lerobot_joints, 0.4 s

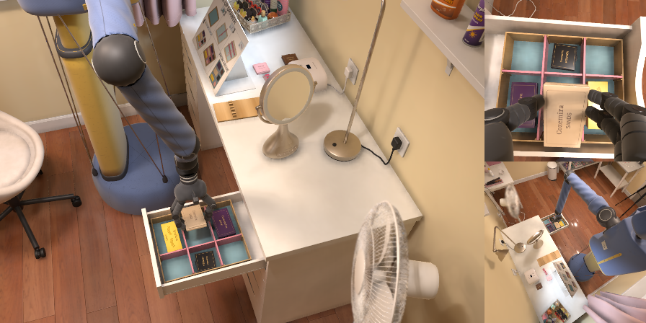R joints 53 83 -125 99 -20 -31 -90, 270 -781 118, 3 -30 -95, -99 -15 2, 69, tips 0 -46 176, 15 46 178, -15 46 178. Torso joints 934. Base. Camera 290 -1694 1558, 10 62 -77, 99 -14 2
{"j1.pos": 53.4, "j2.pos": 83.0, "j3.pos": -124.9, "j4.pos": 98.9, "j5.pos": -20.2, "j6.pos": -30.5, "j7.pos": -89.7, "grip.pos": 45, "thumb_x.pos": 0.0, "thumb_y.pos": -45.6, "thumb_z.pos": 176.1, "index_x.pos": 15.2, "index_y.pos": 45.7, "index_z.pos": 177.7, "middle_x.pos": -15.2, "middle_y.pos": 45.6, "middle_z.pos": 177.9, "t1.pos": 933.7, "forward.pos": 0.0, "left.pos": 0.0, "turn_left.pos": 0.0}

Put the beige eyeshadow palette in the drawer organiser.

{"j1.pos": 50.4, "j2.pos": 78.3, "j3.pos": -125.1, "j4.pos": 94.2, "j5.pos": -17.9, "j6.pos": -29.7, "j7.pos": -88.3, "grip.pos": 35, "thumb_x.pos": 0.0, "thumb_y.pos": -22.6, "thumb_z.pos": 171.1, "index_x.pos": 15.2, "index_y.pos": 26.9, "index_z.pos": 175.2, "middle_x.pos": -15.2, "middle_y.pos": 24.3, "middle_z.pos": 174.0, "t1.pos": 933.9, "forward.pos": 0.0, "left.pos": 0.0, "turn_left.pos": 0.0}
